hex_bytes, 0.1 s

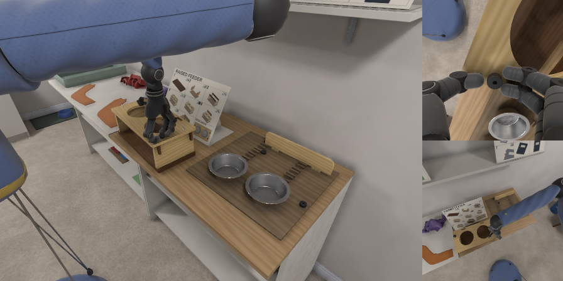R -199 529 807, 0 100 0, 46 0 89, 27, tips 0 -25 158, 15 24 160, -15 24 160. Base. Camera 685, 0 56 83, 100 0 0

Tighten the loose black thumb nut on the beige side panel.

7F58058038028005C0D35800800800800800800800800800800800800
